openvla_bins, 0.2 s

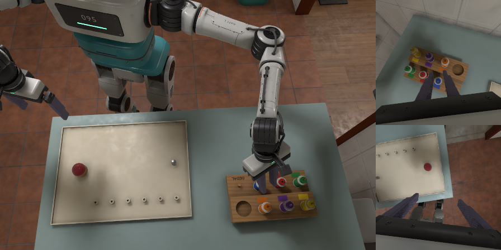R -441 -46 873, 0 38 92, -97 -23 10, 128. L 247 187 881, 22 66 71, -84 50 -20, 30. Base. Camera 1030, 0 -38 -92

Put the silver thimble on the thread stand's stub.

128 128 128 128 128 128 255 94 120 140 129 130 132 61 128 128 128
